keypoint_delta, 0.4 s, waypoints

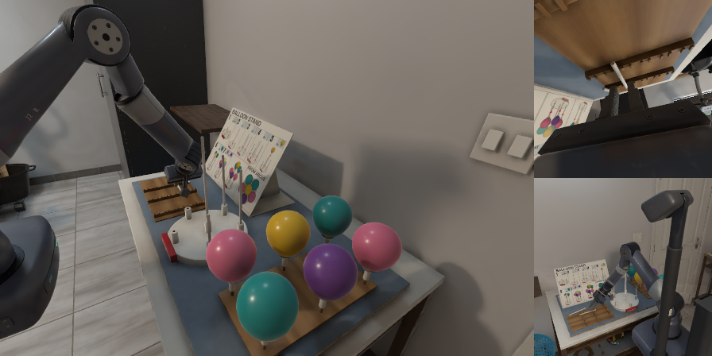R -291 437 812, -38 71 59, -84 -1 -54, 19. Base. Camera 1340, 2 45 90, 100 -5 0

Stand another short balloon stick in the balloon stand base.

R483530525501499502501499502 B500500500
